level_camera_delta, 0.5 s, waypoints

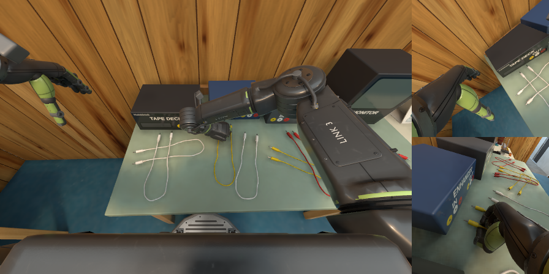R 61 510 399, 3 91 40, 100 0 -9, 6, tips 17 32 106, 18 62 108, 6 43 74, -10 40 66, -22 39 59. L -339 249 286, 0 100 0, 0 0 -100, 96, tips 15 12 123, 21 -106 124, 4 -106 125, -13 -107 122, -28 -104 102. Base. Head 0 54. Camera 1326, 0 81 59, 100 0 0

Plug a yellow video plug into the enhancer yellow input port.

R500503500500500500497t500504501i500497501m500500500r500500500l500500500 L500500500500500500500 B500500500 E499500
